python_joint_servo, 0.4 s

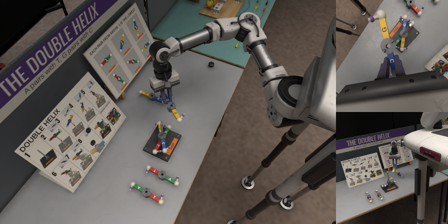R joints 52 104 -88 106 -61 88 -89, 674 57 974, -21 16 -97, 60 80 0, 15. Torso joints 623. Base. Camera 386 610 1803, 26 -50 -83, -89 -45 0
arm.servo_j([0.903, 1.816, -1.531, 1.856, -1.060, 1.533, -1.549])
arm.gripper.move(0.015)
torso.move(0.623)
base.move(0.000, 0.000, 0.000)

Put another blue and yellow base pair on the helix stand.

arm.servo_j([0.737, 1.819, -1.498, 1.766, -1.054, 1.636, -1.760])
arm.gripper.move(0.000)
